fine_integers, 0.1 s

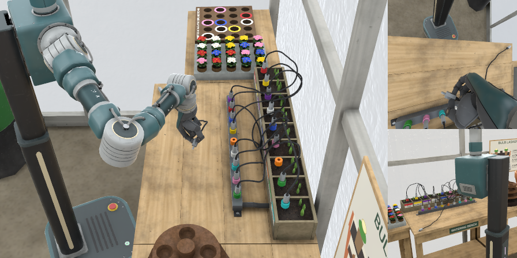R 390 -334 134, 36 -56 -75, -22 73 -65, 3, tips 18 35 106, 19 60 106, 6 45 63, -10 43 56, -22 42 51. Base. Camera -40 -1353 1192, 28 69 -67, 92 -40 -3
39008,-33375,13354,-4816,26591,-9498,279,1832,3482,10574,1863,5973,10600,640,4549,6257,-1012,4312,5567,-2193,4194,5057,0,0,0

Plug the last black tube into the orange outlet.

42863,-32235,12985,-2487,24761,-9771,0,2029,5081,9676,2055,4671,9899,642,4547,6264,-1063,4358,5497,-2152,4189,5060,0,0,-3
